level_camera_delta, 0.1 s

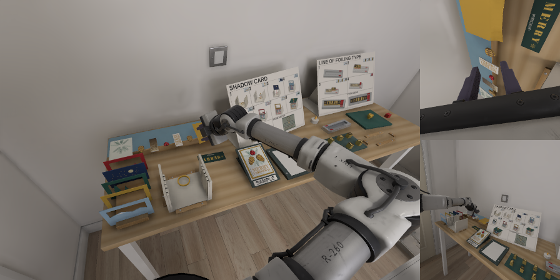R -30 485 570, -45 71 55, 39 70 -59, 36. Camera 629, 0 67 74, 100 0 0

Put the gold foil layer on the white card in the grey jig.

R523519511503519498500
